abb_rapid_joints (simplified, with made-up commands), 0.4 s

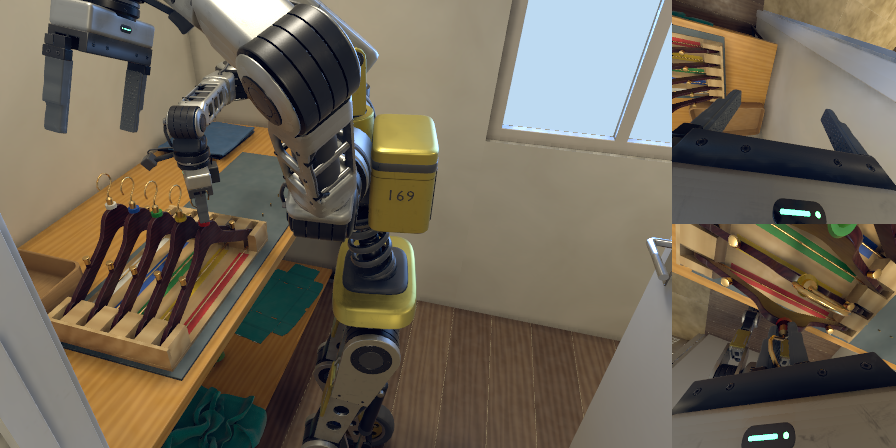R joints 92 22 -88 114 92 -91 -116, 344 -29 613, 0 0 -100, 46 -89 0, 12. L joints 5 142 39 101 129 -110 22, 302 305 957, 19 35 -92, 12 92 37, 110. Torso joints 471. Base. Camera -26 798 1166, 8 -83 -56, -99 -10 0
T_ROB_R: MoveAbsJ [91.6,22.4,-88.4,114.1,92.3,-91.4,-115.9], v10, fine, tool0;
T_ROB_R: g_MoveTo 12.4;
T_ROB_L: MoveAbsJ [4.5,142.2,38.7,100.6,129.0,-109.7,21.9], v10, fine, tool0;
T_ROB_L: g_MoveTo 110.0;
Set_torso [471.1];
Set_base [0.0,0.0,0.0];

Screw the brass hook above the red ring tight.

T_ROB_R: MoveAbsJ [93.1,22.6,-89.5,114.1,93.3,-90.3,-60.4], v20, fine, tool0;
T_ROB_R: g_MoveTo 0.0;
T_ROB_L: MoveAbsJ [4.4,142.4,38.9,100.1,129.1,-110.0,21.6], v10, fine, tool0;
Set_torso [469.0];
Set_base [-0.1,0.0,0.0];
